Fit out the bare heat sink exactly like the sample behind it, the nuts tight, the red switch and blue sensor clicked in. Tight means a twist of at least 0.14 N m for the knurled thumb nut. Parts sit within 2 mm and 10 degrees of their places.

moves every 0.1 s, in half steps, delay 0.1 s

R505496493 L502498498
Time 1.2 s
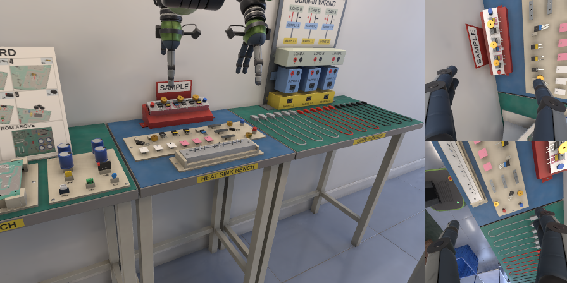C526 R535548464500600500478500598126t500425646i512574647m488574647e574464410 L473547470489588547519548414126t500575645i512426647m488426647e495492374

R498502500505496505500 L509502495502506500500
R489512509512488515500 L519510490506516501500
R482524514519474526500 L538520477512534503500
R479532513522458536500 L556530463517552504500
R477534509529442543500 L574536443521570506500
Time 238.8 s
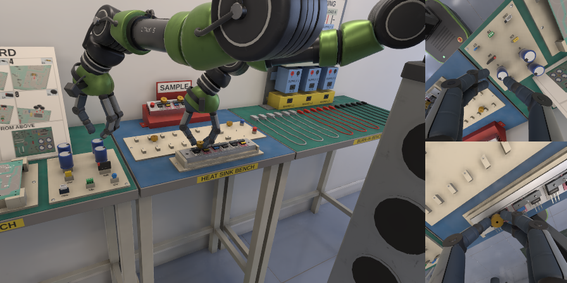C526 R501587423501600500599499514018t500482645i512517646m488517647e595503400 L441574402500600500404500528024t500521646i512480647m488480646e519504337

R500498498500376500500t500498500
R500498498498368502500
R502498498498366500500i500501500m500501500
R504498498498364500500
R504498498498366498500
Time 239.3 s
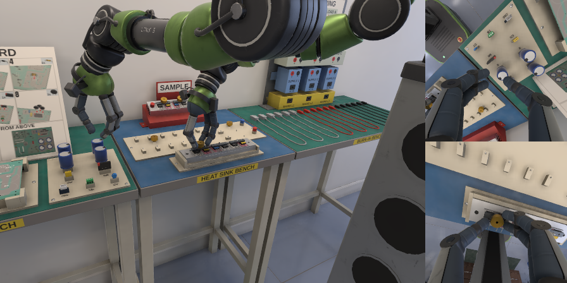C526 R501588423500600501547499588023t500479645i512519646m488519647e582498407 L441574402500600500404500528024t500521646i512480647m488480646e519504337

R504498500498366498500
R504496500500366498500
R506496499500364498500
R506498499502364498500
R506498501502366498500
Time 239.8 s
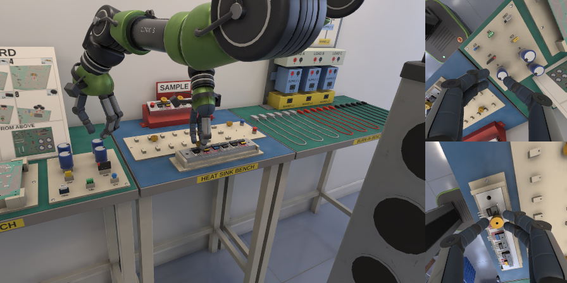C526 R501588423498600500450499587024t500479645i512520646m488520647e563489412 L441574402500600500404500528024t500521646i512480647m488480646e519504337

R506498501502366498500
R506496501502366498500
R504496502502364498500
R504496504504364500500
R504498504504364500500
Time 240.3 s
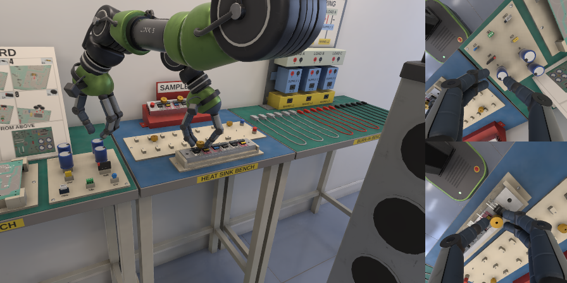C526 R502587423499600498400499504024t500479645i512520646m488520647e556485407 L441574402500600500404500528024t500521646i512480647m488480646e520504337

R504498502504366500500
R502498502502366500500
R500498502502366500500
R500500502502366502500
R500500500502366502500
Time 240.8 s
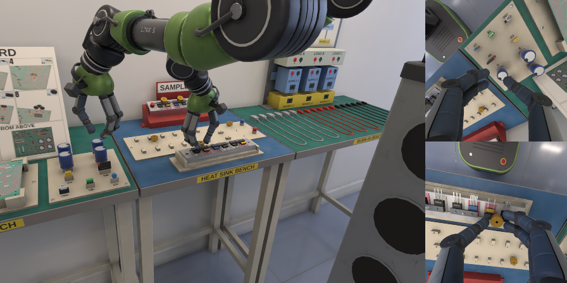C526 R502587423501600498443499418024t500479645i512520646m488520647e570495399 L441574402500600500404500528024t500521646i512480647m488480646e519504337

R500500500502366502500
R500498500502364504500
R500498500502378504500
R500496500502418504500
hold
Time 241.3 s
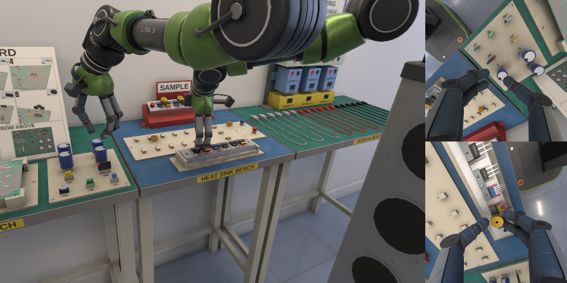C526 R501587423502600500536499407024t500479645i512520646m488520647e588501397 L441573402500600500404500528024t500521646i512480647m488480646e519504337

R500498500
hold
hold
hold
R504498498t500501500i500499500m500498500
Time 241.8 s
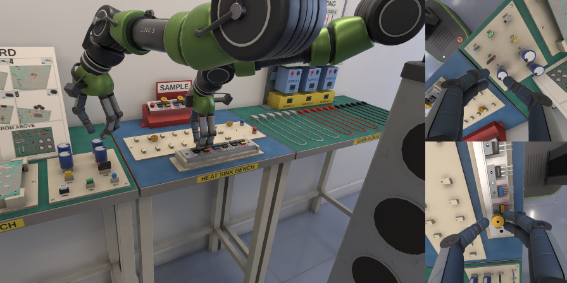C526 R501587424501600500544500410024t500479645i512520646m488520647e589501397 L441574402500600500404500528024t500521646i512480647m488480646e519504337

R506500497t500505500i500495500m500495500
R506500499500508500500m500495500
R504500500500518500500t500505500i500495500m500495500
R502498500500536500500t500499500i500495500m500495500
R502498500500550500500t500499500i500495500m500499500
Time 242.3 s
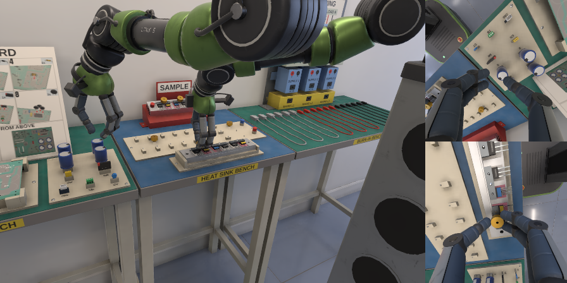C526 R502587423501600500536500407015t500483646i512515647m488516647e588501397 L441574402500600500404500528024t500521646i512480647m488480646e519504337

R504498500500562500500t500506498i500497499m500496498
R502498500500566500500t500517493i500492496m500488495
R502498500500568500500t500525488i500484492m500480491
R502498500500566500500t500525487i500483491m500478490
R504498500500566500500t500523488i500483492
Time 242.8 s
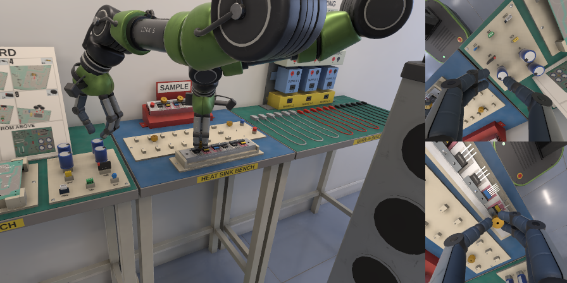C526 R502588424500600499488499401009t500487644i512511645m488515646e579498398 L441574402500600500404500528024t500521646i512480647m488480646e519504337

R504496500500566500500i500483492
R504496500500568500500
R504496500500568500500
R504498498500568498500
R504498498500566498500
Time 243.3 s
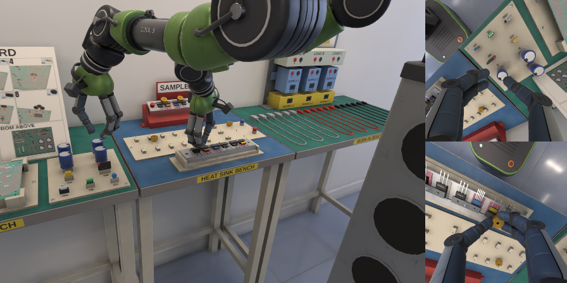C526 R502588423499600499442499419009t500487644i512511645m488515646e569494399 L441574402500600500404500528024t500521646i512480647m488480646e519504337

R504496500500566498500
R504496500500566500500
R504496500500568500500
R504498500500568500500
R502496500500568498500
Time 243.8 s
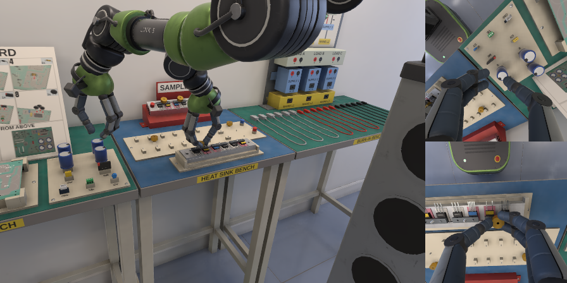C526 R502588423499600500410499457009t500487644i512511645m488515646e561489403 L441574402500600500404500528024t500521646i512480647m488480646e519504337

R502496500500566498500
R504498500500566500500
R504498500500568500500
R504498500500568500500
R504496500500568500500
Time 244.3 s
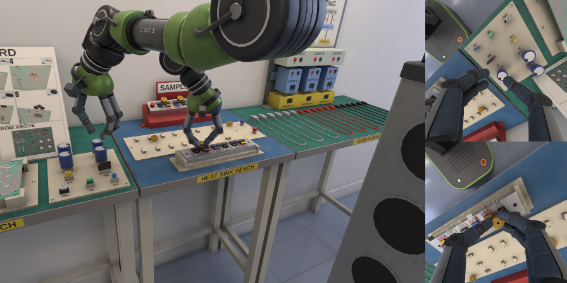C526 R502588423500600500400500506009t500487644i512511645m488515646e555484407 L441574402500600500404500528024t500521646i512480647m488480646e519504337

R504498500500568500500
R504498500500564500500
R504498500498546500500
hold
hold
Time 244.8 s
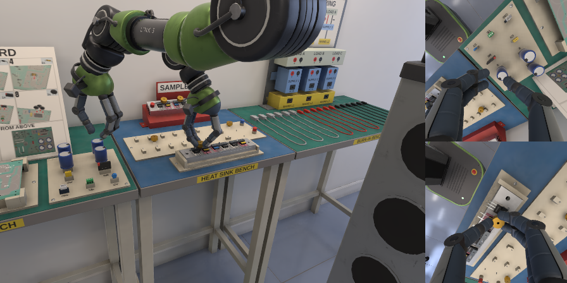C526 R502588422500600500410500544009t500487644i512511645m488515646e556484410 L441574402500600500404500528024t500521646i512480647m488480646e520504337

Rm500478490
hold
R506498501500504500500
R506498501500516500500
R504498502500530500500
R504498500500540500500
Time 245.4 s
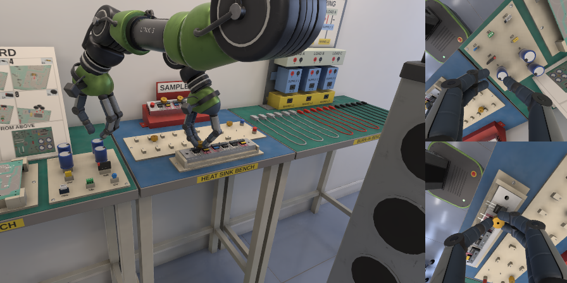C526 R502588422500600500414500551009t500487644i512511645m488515646e556484411 L441574402500600500404500528024t500521646i512480647m488480646e520504337

R506498499500540500500
R506498501500530500500
hold
hold
hold
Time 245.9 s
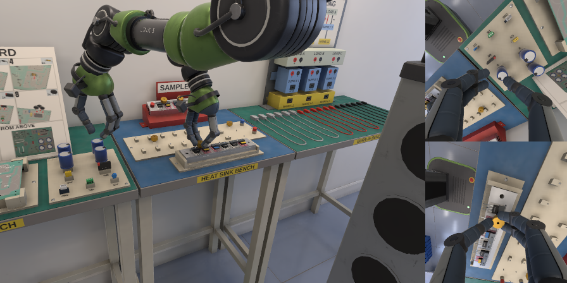C526 R502587422500600500425500566009t500487644i512511645m488515646e559486411 L441574402500600500404500528024t500521646i512480647m488480646e520504337

R506500501500516502500
R506500499500530502500
R506500499500540500500
R506498501500542500500t500521489i500484493m500477489
R506498501500530500500
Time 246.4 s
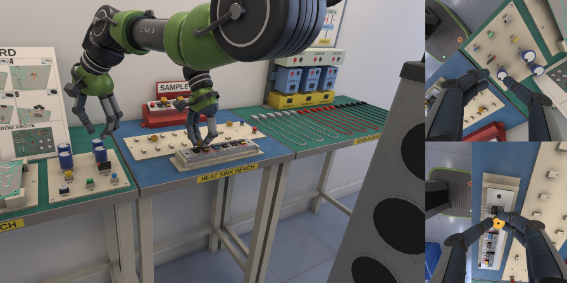C526 R501587422500600500439500579008t500487644i512509645m488516647e562488412 L441574402500600500404500528024t500521646i512480647m488480646e520504337

Ri500488494m500475488
hold
hold
R510502503500488500500
R510502503502474500500
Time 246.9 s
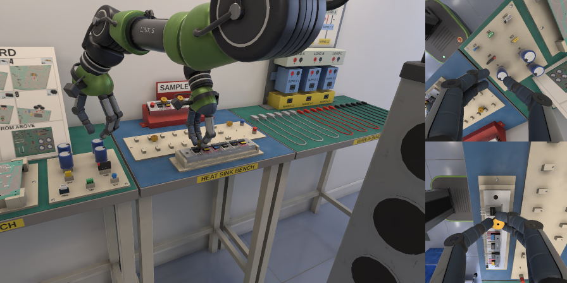C526 R501587422500600500443500582007t500487644i512507644m488516647e563489412 L441574402500600500404500528024t500521646i512480647m488480646e520504337

R510500503502462500500
R510500503500460500500
R510500503500472500500
R508500503500484500500
hold
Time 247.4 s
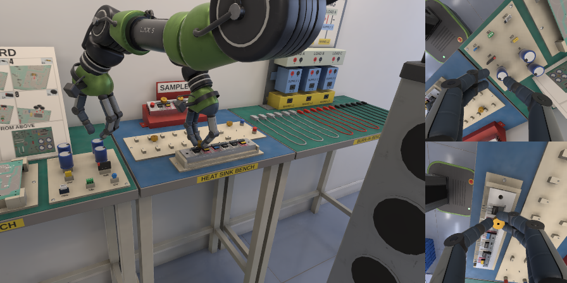C526 R502587422500600500427500568009t500487644i512510645m488516647e560487411 L441574402500600501404500528024t500521646i512480647m488480646e520504337

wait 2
Rt500511496i500493498m500487495
Rt500499500i500499500m500499500
Rt500498500i500501500m500501500
Rt500497500i500502500m500502500
Rt500497499i500503499m500503499
Rt500493500i500509499m500506499
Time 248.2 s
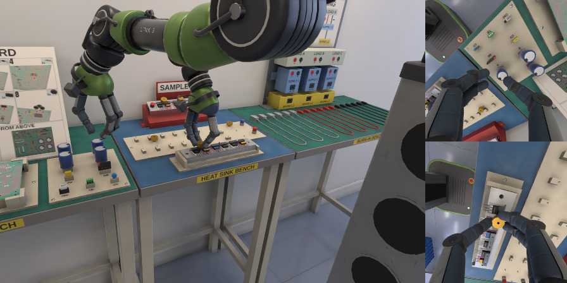C526 R502587422500600500426500568014t500484644i512513646m488518647e559486411 L441574402500600500404500528024t500521646i512480647m488480646e519504337

Rt500494501i500511500
Rt500495501i500511500m500503500
Rt500497501i500508501
R502498500t500498501i500502501
Ri500499501
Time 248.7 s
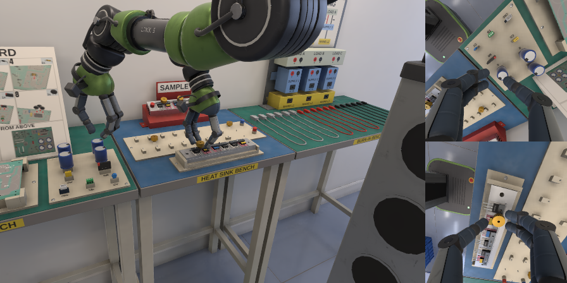C526 R502588423500600500426500567030t500477645i512525646m488523646e560487411 L441574402500600500404500528024t500521646i512480647m488480646e520504337

R502496500
Ri500498500
R502494500
R504490500
R504486500
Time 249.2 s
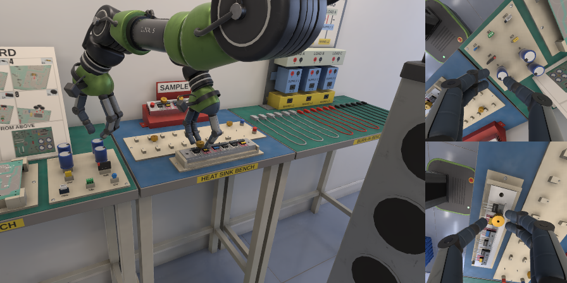C526 R502587423500600500426500567030t500476646i512523646m488523646e560487411 L441574402500600500404500528024t500521646i512480647m488480646e519504337

R502484500
R504480502500498500500
R507478509500492500500
R511482525500480500500
R517488544500466500500
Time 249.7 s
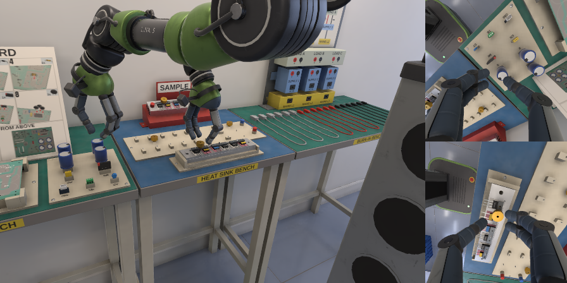C526 R503583424500600500423500564030t500476646i512523646m488523646e563489411 L441574402500600500404500528024t500521646i512480647m488480646e519504337

R525494561500452500500
R529498577500440500500
R534498585500434500500
R535500589502430500500
R535502589502430500500
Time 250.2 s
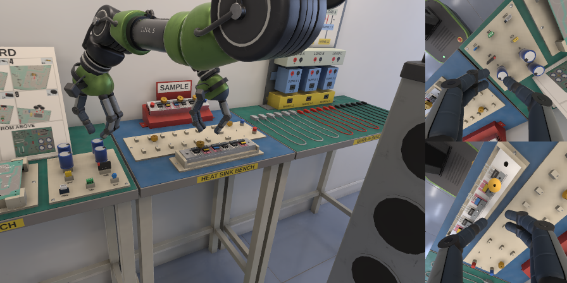C526 R509583440499600499403500526030t500476646i512523646m488523646e564488415 L441574402500600500404500528024t500521646i512480647m488480646e519504337

R535506589502428500500
R535508591502428500500
R535510591502430500500
R535510591502430500500
R535508591502430500500
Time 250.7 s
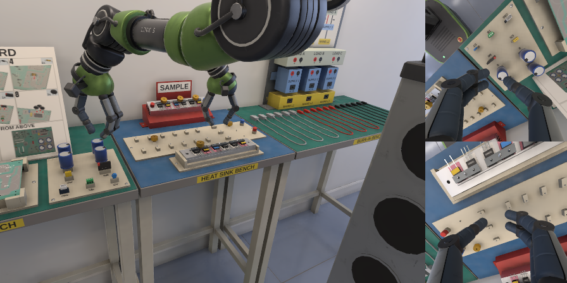C526 R516585460500600499404500473030t500476646i512523646m488523646e567489419 L441574402500600500404500528024t500521646i512480647m488480646e520504337

R535508591502428502500
R535508589502430502500
R534510585502432502500
R529508579504438502500
R528508569502444500500
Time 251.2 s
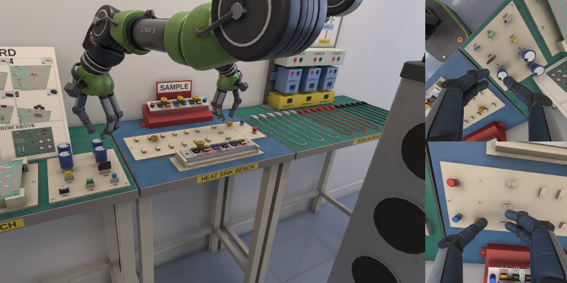C526 R523587479500600499429499429030t500476646i512523646m488523646e573491422 L441573402500600500404500528024t500521646i512480647m488480646e520504337

R522512554502456500500
R515516539502468502500
R509520523502482502500
R505518509
R502514502
